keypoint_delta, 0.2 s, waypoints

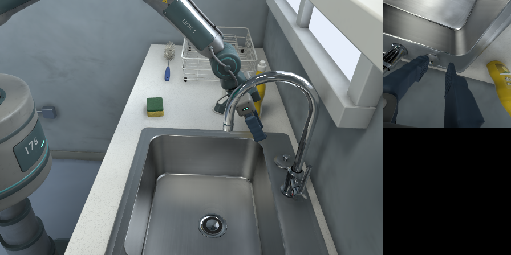R 208 544 749, 48 88 5, -1 -5 100, 40. Camera 1554, 1 59 81, 100 -2 0

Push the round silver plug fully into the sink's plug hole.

R537524483515491497512494497
